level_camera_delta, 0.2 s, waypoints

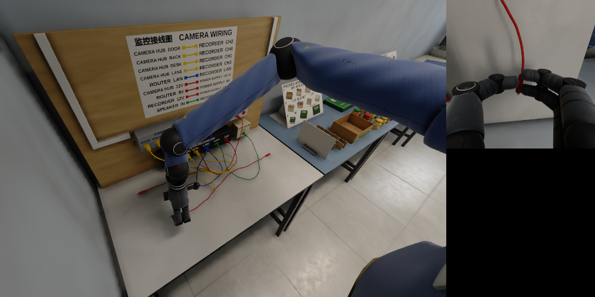R -136 748 406, -7 99 -9, 45 -5 -89, 2, tips 0 -15 159, 15 10 159, -15 11 161. Base. Camera 822, 4 68 74, 100 -6 0

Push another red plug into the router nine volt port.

R607444521494536498498t500511494i500493497m500490495 B500500500
